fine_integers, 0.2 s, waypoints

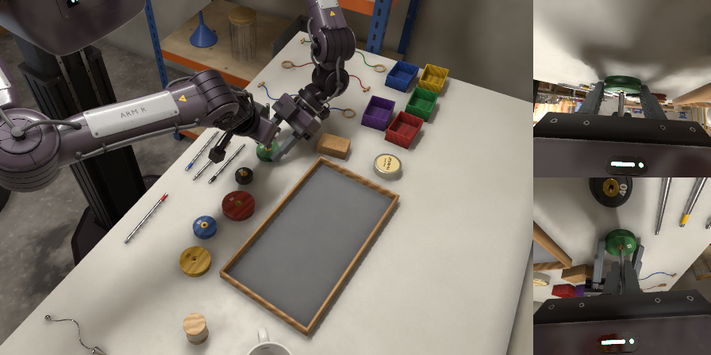R 422 125 862, -1 57 -82, -100 0 1, 7. L 422 133 819, -27 -75 -60, 94 -34 0, 54. Camera 846 -446 1571, -38 51 -77, 81 59 0
42199,12543,86156,-18746,18742,5985,675,42233,13274,81858,19819,13998,-9938,5410

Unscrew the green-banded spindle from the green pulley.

42444,12579,86170,-22844,14837,7273,0,42279,13280,81872,19877,13965,-9927,4455
